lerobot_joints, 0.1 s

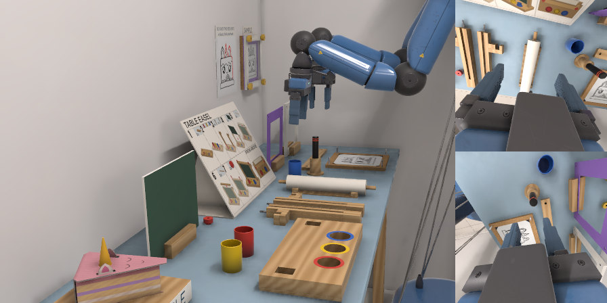R joints -31 24 89 0 -112 -56, 503 34 242, 1 0 -100, 100 -7 1, 42. L joints 6 15 101 0 -112 -6, 526 266 235, 7 0 -100, 0 -100 0, 94. Torso joints 779. Base. Camera 157 1887 505, 34 -91 -22, -94 -34 -3
{"right_j1.pos": -30.6, "right_j2.pos": 23.9, "right_j3.pos": 89.1, "right_j4.pos": -0.3, "right_j5.pos": -112.4, "right_j6.pos": -55.7, "right_grip.pos": 45, "left_j1.pos": 6.4, "left_j2.pos": 15.1, "left_j3.pos": 101.0, "left_j4.pos": 0.2, "left_j5.pos": -112.1, "left_j6.pos": -6.4, "left_grip.pos": 100, "t1.pos": 778.6, "forward.pos": 0.0, "left.pos": 0.0, "turn_left.pos": 0.0}

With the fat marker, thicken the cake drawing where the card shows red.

{"right_j1.pos": -31.4, "right_j2.pos": 26.7, "right_j3.pos": 85.3, "right_j4.pos": 0.4, "right_j5.pos": -112.2, "right_j6.pos": -58.7, "right_grip.pos": 45, "left_j1.pos": 7.0, "left_j2.pos": 14.9, "left_j3.pos": 101.5, "left_j4.pos": -0.2, "left_j5.pos": -111.7, "left_j6.pos": -7.2, "left_grip.pos": 100, "t1.pos": 778.6, "forward.pos": 0.0, "left.pos": -0.1, "turn_left.pos": 0.0}
